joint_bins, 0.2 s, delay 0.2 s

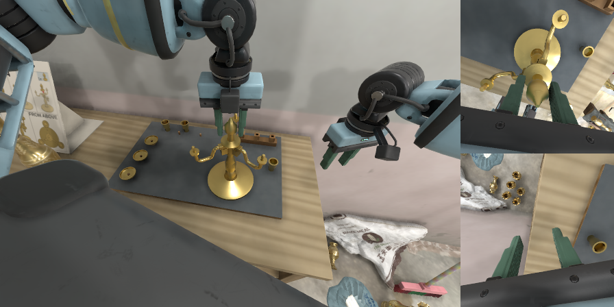R joints 121 22 -97 85 -83 86 -157, 542 -92 127, -1 0 -100, -63 78 0, 45. L joints 143 39 -105 112 -68 85 93, 440 161 225, 0 0 -100, 40 -92 0, 35. Torso joints 426. Base. Head 26 50. Camera 173 34 491, 58 28 -76, 43 -90 0

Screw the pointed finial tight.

128 128 128 128 128 128 128 104 128 127 128 127 129 129 129 36 128 128 128 128 128 128
